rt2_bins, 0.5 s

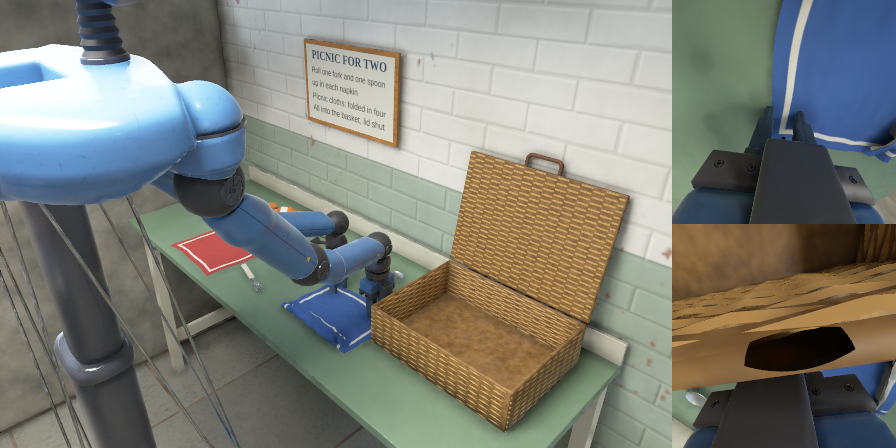R 600 -88 833, 0 1 -100, -100 0 0, 30. L 604 85 834, 0 0 -100, -100 1 0, 30. Base. Camera -274 -946 1772, 57 67 -47, 75 -66 -3

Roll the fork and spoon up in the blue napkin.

0 127 128 126 128 128 128 185 127 128 125 128 127 128 184 128 128 128
